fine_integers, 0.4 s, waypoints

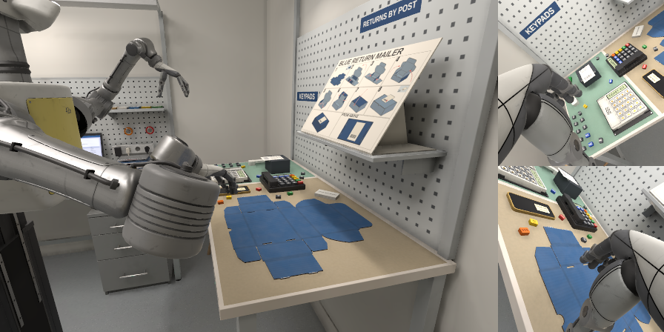R 506 21 105, 20 6 -98, 75 64 19, 104, tips 9 -10 133, 25 112 135, 6 113 135, -11 113 131. L 370 565 426, 0 0 -100, -100 0 0, 104, tips 9 10 133, 25 -112 135, 7 -113 135, -11 -113 131. Base. Camera 453 -728 425, 20 94 -28, 98 -21 -2
50610,2092,10464,12598,26955,2129,10370,875,-1005,13305,2487,11230,13490,650,11273,13532,-1137,11317,13132,36952,56487,42578,22185,-22206,7,10370,876,996,13308,2490,-11244,13485,651,-11259,13531,-1134,-11324,13129,0,0,0

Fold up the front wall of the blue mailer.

46545,-1437,6031,17060,26399,-20,10370,877,-993,13308,2491,11221,13493,655,11266,13535,-1140,11305,13136,36928,56479,42607,22176,-22194,-5,10370,876,996,13308,2489,-11244,13485,651,-11259,13531,-1134,-11324,13129,0,-2,2
